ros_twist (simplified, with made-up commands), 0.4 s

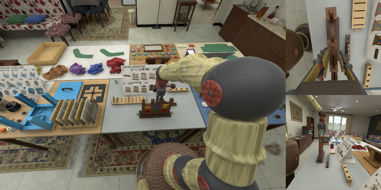R 443 87 229, 0 0 -100, 100 7 0, 28. Base. Camera 2 195 915, 58 1 -81, 1 -100 0

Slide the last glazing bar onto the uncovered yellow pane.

twist: {linear: {x: -0.001, y: 0.000, z: 0.177}, angular: {x: 0.00, y: 0.00, z: 0.00}}
gripper: {position: 0.028}
cmd_vel: {linear: {x: 0.000, y: 0.000}, angular: {z: 0.000}}
